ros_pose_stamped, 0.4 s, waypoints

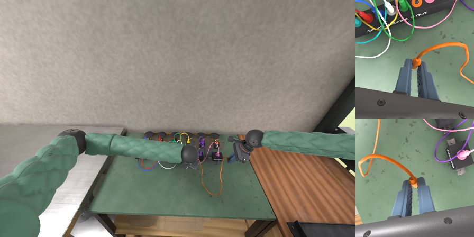R 656 -284 166, 10 35 -93, 99 -14 5, 11. L 642 -37 142, 43 0 -90, -44 -87 -21, 11. Base. Camera 152 -1 814, 81 3 -58, 3 -100 0
right_pose: {position: {x: 0.6558, y: -0.2842, z: 0.1657}, orientation: {x: -0.738, y: -0.648, z: -0.157, w: 0.102}}
right_gripper: {position: 0.0109}
left_pose: {position: {x: 0.6416, y: -0.0370, z: 0.1417}, orientation: {x: -0.943, y: 0.249, z: -0.213, w: 0.058}}
left_gripper: {position: 0.0109}
base: {forward: 0.0000, left: 0.0000, turn_left: 0.000}

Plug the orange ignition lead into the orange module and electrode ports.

right_pose: {position: {x: 0.8028, y: -0.2893, z: 0.1835}, orientation: {x: -0.729, y: -0.593, z: -0.269, w: 0.214}}
right_gripper: {position: 0.0000}
left_pose: {position: {x: 0.7461, y: -0.0656, z: 0.1461}, orientation: {x: -0.932, y: 0.101, z: -0.347, w: -0.022}}
left_gripper: {position: 0.0000}
base: {forward: 0.0000, left: -0.0001, turn_left: 0.000}
